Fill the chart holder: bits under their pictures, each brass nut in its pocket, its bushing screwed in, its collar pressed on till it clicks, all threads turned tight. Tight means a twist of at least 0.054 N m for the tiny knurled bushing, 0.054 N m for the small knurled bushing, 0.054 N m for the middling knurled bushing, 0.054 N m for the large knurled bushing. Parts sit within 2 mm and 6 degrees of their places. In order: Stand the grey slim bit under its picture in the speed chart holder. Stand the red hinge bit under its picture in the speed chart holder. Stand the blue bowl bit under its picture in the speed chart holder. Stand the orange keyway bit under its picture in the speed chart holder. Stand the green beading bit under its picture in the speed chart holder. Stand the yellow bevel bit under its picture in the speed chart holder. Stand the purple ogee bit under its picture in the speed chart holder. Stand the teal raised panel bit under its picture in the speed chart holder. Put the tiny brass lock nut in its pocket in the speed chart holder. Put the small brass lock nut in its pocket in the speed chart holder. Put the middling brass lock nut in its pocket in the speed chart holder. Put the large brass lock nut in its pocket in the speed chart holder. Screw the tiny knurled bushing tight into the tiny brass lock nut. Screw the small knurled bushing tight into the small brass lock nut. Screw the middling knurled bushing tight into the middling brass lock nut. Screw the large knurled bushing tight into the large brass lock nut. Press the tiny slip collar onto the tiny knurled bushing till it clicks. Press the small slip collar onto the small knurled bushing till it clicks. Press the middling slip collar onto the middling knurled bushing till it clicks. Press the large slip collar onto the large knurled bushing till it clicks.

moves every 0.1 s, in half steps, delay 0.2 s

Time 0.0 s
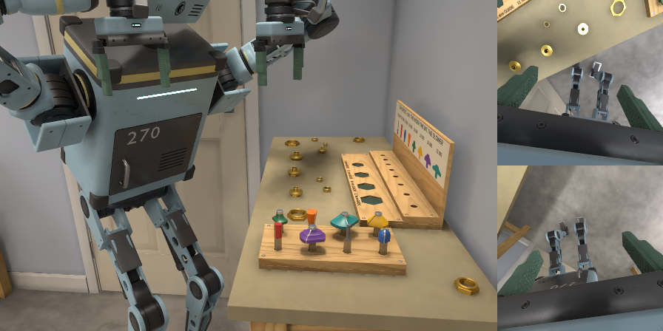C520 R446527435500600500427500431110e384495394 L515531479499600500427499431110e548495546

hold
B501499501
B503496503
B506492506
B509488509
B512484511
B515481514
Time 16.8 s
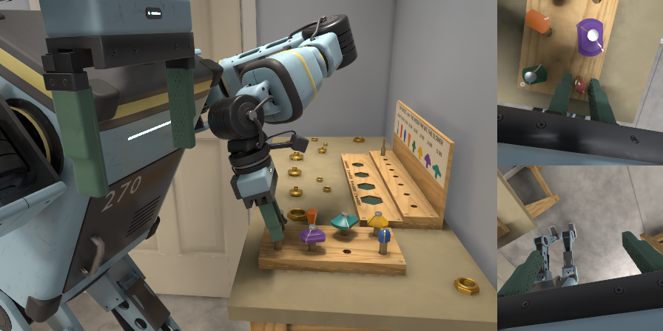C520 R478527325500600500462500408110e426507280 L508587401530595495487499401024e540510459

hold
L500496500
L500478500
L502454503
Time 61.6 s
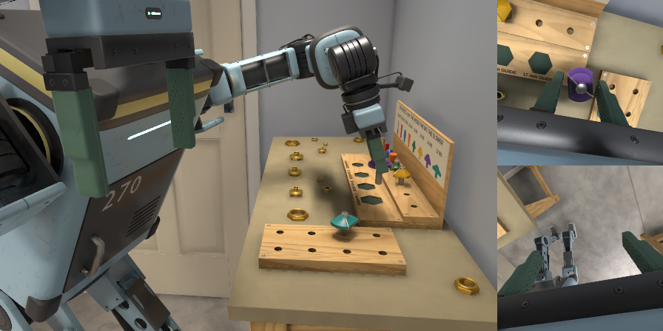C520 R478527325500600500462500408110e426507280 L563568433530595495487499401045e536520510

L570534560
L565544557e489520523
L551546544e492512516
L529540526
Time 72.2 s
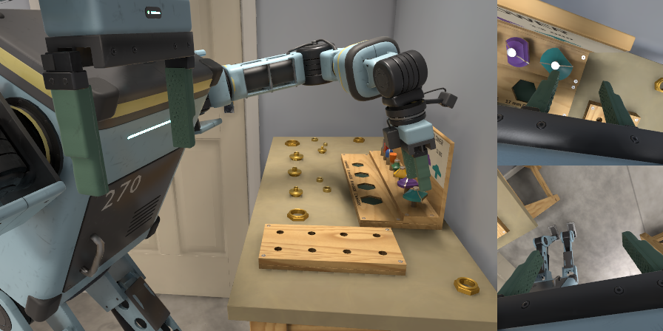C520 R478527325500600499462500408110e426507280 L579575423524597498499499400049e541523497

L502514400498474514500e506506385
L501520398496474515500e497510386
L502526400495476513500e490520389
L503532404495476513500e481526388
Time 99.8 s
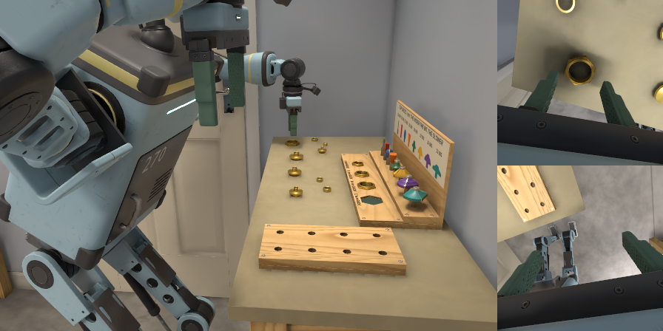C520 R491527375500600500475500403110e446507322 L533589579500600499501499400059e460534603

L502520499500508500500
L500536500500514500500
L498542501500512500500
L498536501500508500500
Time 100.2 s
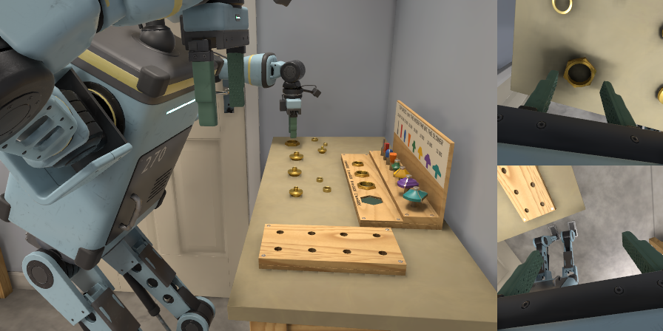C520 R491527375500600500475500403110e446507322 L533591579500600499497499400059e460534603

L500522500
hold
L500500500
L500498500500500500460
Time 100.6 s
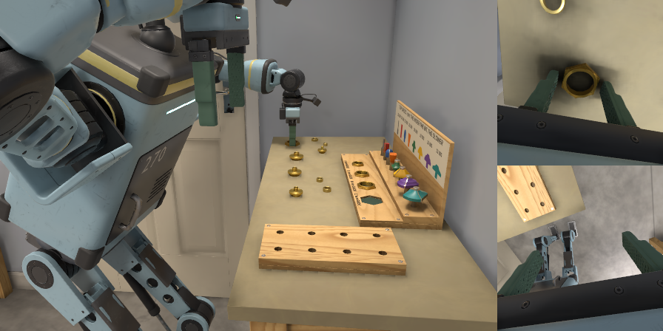C520 R491527375500600500475500403110e446507322 L533598579500600499492499400059e460534603

L500500500500500500460
L500500500499500498460
L500500500500500500490
L500500500500500500490
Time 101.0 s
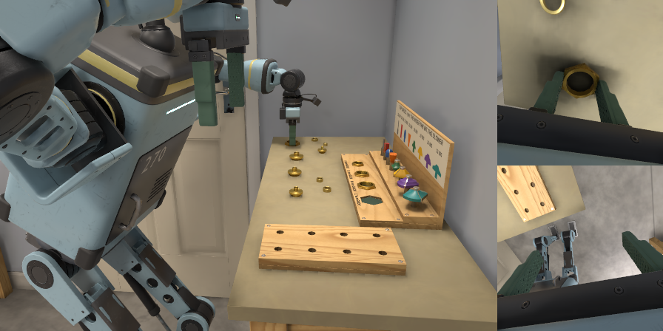C520 R491527375500600500475500403110e446507322 L533598579500600499492499400045e460534603

L500500500500500500490
hold
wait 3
L502482489500498500500
L507466473500496500500
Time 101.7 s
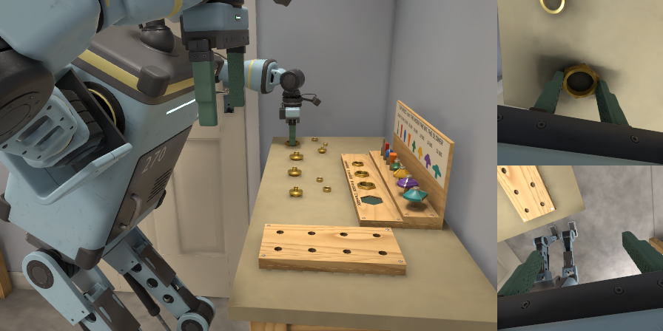C520 R491527375500600500475500403110e446507322 L533598579500600499492499400045e460534603

L517468441500494500500
L523478412500492500500
L525482398500490500500
L526482395500488500500
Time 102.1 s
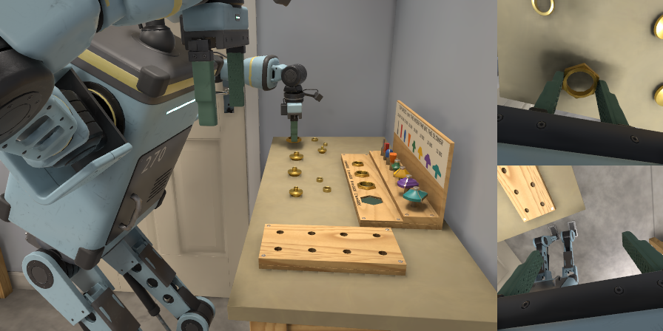C520 R491527375500600500475500403110e446507322 L534593573500600499494499400045e463534603

L526484395500488500500
L527486397500490500500
L529488396500490500500e593502465
L527490394498488501500e590498458
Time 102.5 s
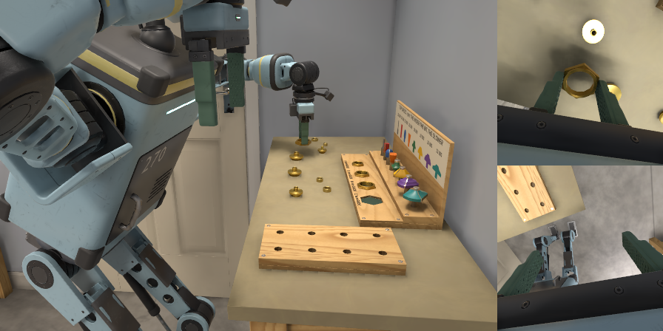C520 R491527375500600500475500403110e446507322 L539589551500600500503500400045e480535599

L527490394499488498500e588496451
L527496397499488498500
L527496397500488500500
L527494397500490500500
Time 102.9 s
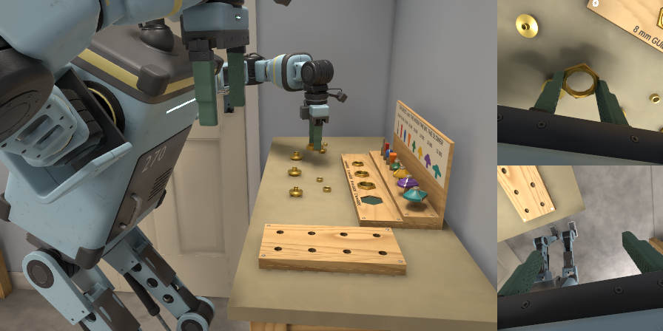C520 R491527375500600500475500403110e446507322 L545587528500600500511500401045e500535590

L526496395500490500500
L526498395499488498500
L526500395499488498500e561496420
L526500395499490498500
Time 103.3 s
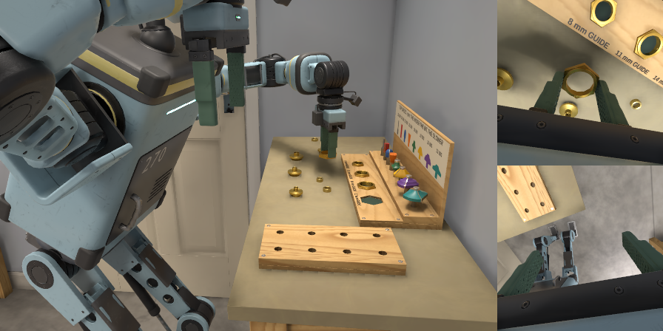C520 R491527375500600500475500403110e446507322 L551586506499600500519500402045e518536574

L527500397500490500500
L527504397500490500500
L527506397499488498500
L525506398499488498500e528498406
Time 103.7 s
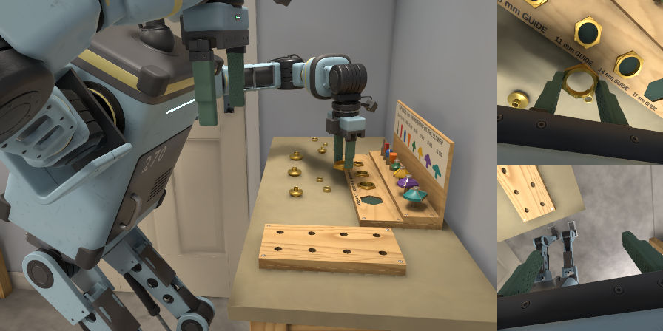C520 R491527375500600500475500403110e446507322 L556586486500600500526500404045e530536555

L525506398499490498500e522496403
L524506404499490498500e516498405
L518516433
L510522463500496500500
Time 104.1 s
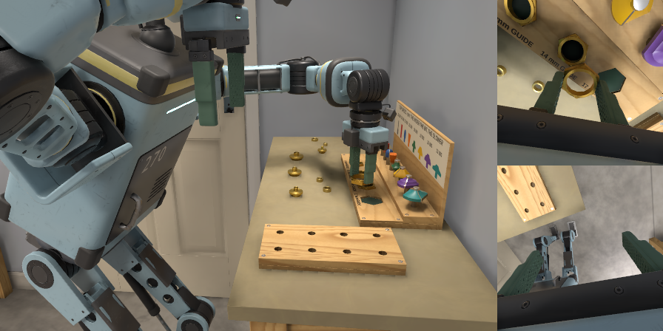C520 R491527375500600500475500403110e446507322 L561587464499600500535500406045e537536533

L505516487
hold
hold
hold
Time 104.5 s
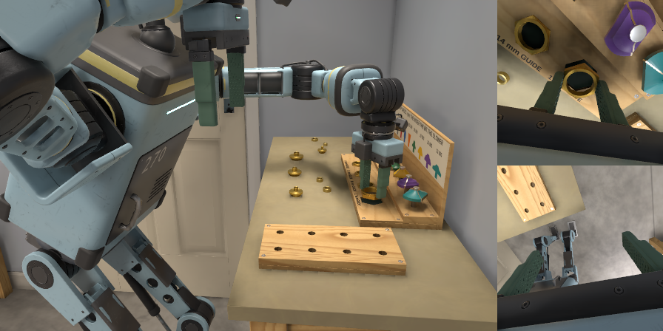C520 R491527375500600500475500403110e446507322 L564591450499600500539500408045e538537523

hold
L500504503
L500508503
L500512500
L500512500
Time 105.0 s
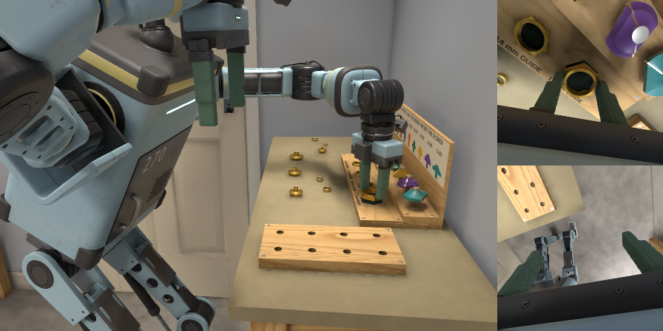C520 R491527375500600500475500403110e446507322 L564591451499600499539500408045e538538523

L500512500
L500510500
L500506500
L500504500500500500510
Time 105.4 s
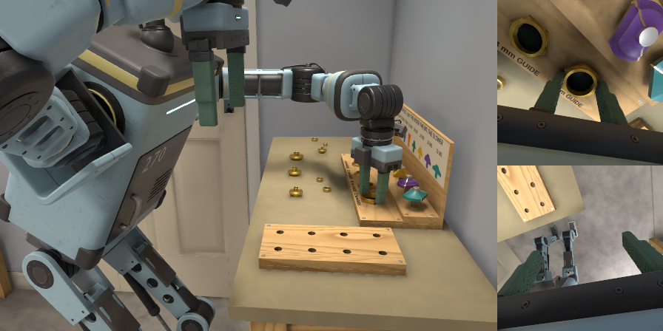C520 R491527375500600500475500403110e446507322 L564594451499600499539500408045e538539523

L500502500500500500508
hold
L500500500
hold
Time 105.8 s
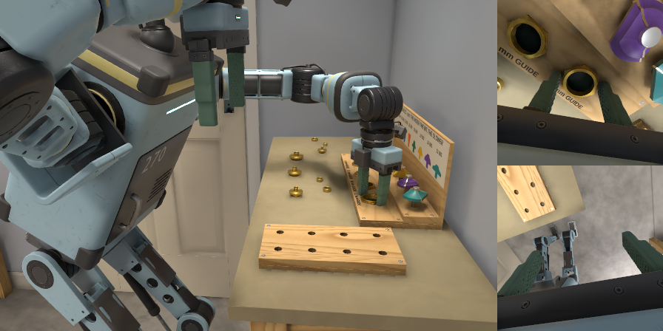C520 R491527375500600500475500403110e446507322 L564595451499600499539500408053e538540523

hold
L499478508500498500500
L499460523500494500500
L495464558500484500500
L490480593500474500489e486488594
L489488611500470500500e478490607
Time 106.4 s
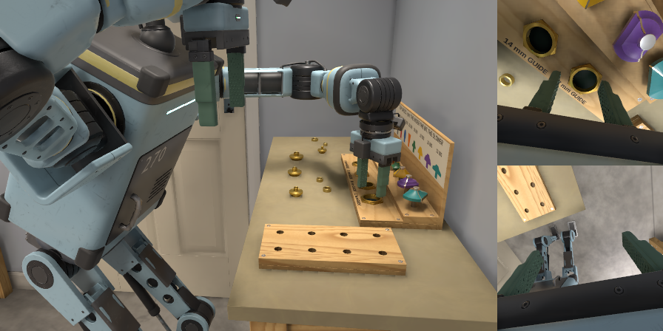C520 R491527375500600500475500403110e446507322 L564589454499600499542500409053e538538525

L487492613500470500500e471494604
L487494613500470500500e465498602
L489494611501470502500e458498596
L489494611501470502500e454498590
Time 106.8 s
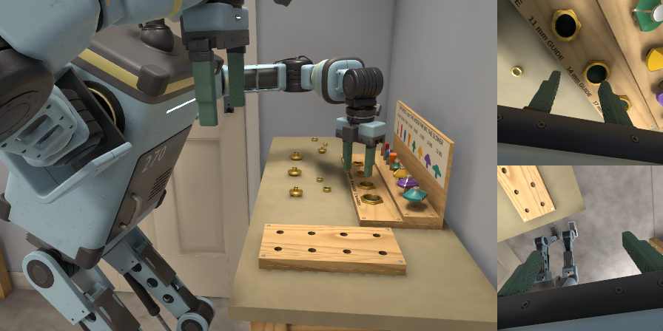C520 R491527375500600500475500403110e446507322 L562587478500600499561499421053e534536546

L489496611500470500500e447498587
L487498613500470500500e440500585
L487496613500470500500e437498577
L487498613501470502500
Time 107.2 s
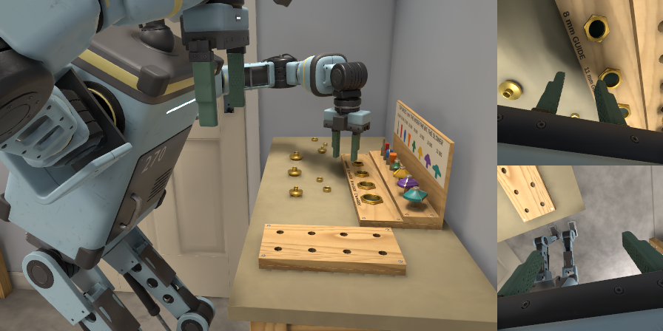C520 R491527375500600500475500403110e446507322 L559586502500600499577499436042e523536567

L489498611501470502500
L489498611500470500500
L489500611500470500500
L489500611500470500500
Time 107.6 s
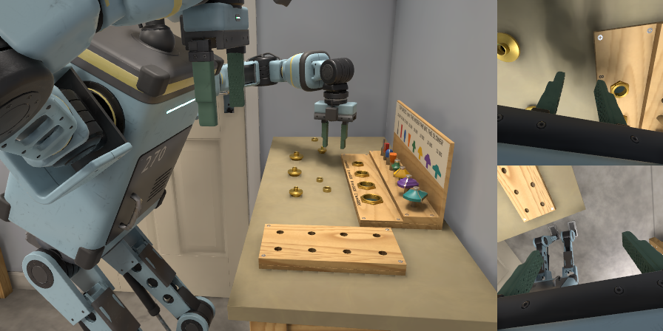C520 R491527375500600500475500403110e446507322 L557585526500600499590499456042e509536583

L490502606501472502500
L492512575501480502500
L496520542500488500500
L498516518
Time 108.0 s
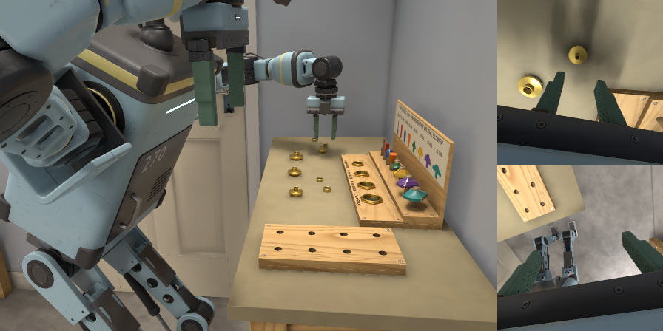C520 R491527375500600500475500403110e446507322 L555586549500600499597500475042e494536593

L499506506
hold
hold
L500520500
L500542503
